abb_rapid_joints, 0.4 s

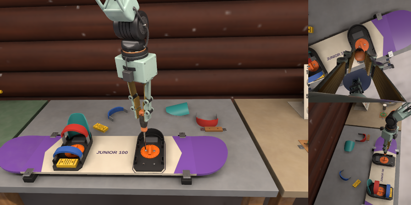R joints 25 24 118 -2 35 6, 616 -279 247, 4 -4 -100, -50 -87 1, 32. Torso joints 145. Camera -93 -367 717, 86 5 -51, 4 -100 -3
MoveAbsJ [24.9,24.1,117.9,-1.9,35.0,6.5], vmax, fine, tool0;
g_MoveTo 31.7;
Set_torso [144.6];

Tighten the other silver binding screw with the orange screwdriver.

MoveAbsJ [26.2,24.0,117.8,1.6,35.0,-32.4], vmax, fine, tool0;
g_MoveTo 16.9;
